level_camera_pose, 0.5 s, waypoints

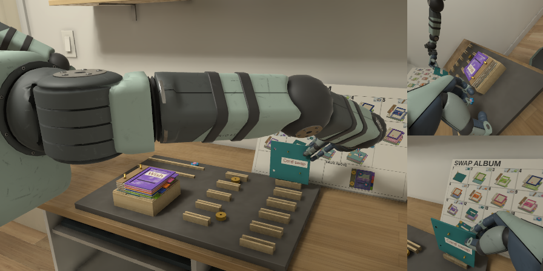R 259 344 831, -64 68 35, 48 0 88, 0, tips 13 34 104, 17 45 105, 3 45 105, -11 41 102. L -277 345 900, 1 100 0, -88 1 47, 24, tips 13 -14 91, 14 -64 91, 5 -36 62, -8 -34 55. Base. Camera 470, -1 33 94, 100 3 0
R565586458436568535548500588000t500500500i500500500m500500500r500500500 L431586475501600500412501547024t500500500i500500500m500500500r500500500 B500500500

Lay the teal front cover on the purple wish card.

R554566459432568528548511587000t501512495i499494497m500497498r501498498 Lm500499499
